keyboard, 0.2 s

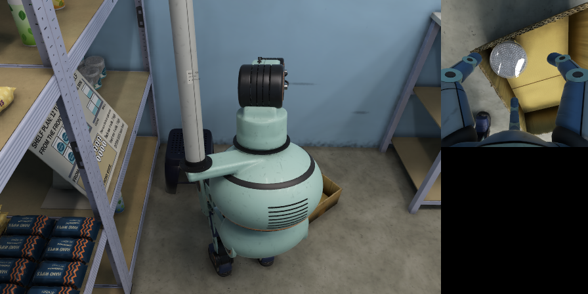R 259 1252 1317, 1 100 5, 98 0 -21, 120, tips 0 -69 147, 59 34 147, -59 34 146. Base. Camera 1393, 1 66 75, 100 -2 0

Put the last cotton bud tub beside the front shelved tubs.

> d3 f8 s1
